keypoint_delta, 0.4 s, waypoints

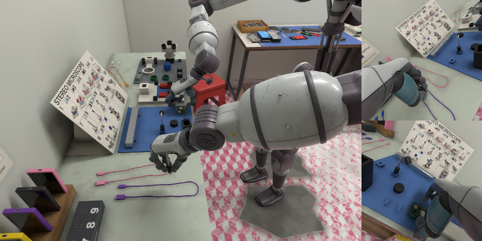R -3 646 857, 0 100 0, -100 0 -4, 31, tips 24 23 135, 24 94 137, 9 55 93. L -38 565 434, 0 100 0, 94 0 -34, 5, tips 22 -44 152, 34 -68 154, 10 -71 154. Base. Camera 1478, 0 65 76, 100 1 0

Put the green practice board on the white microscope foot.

R500523500505500501496501502t500500500i499500500m500500500 L500500500495500502505500499t502477491i497512495m498513494 B500500500
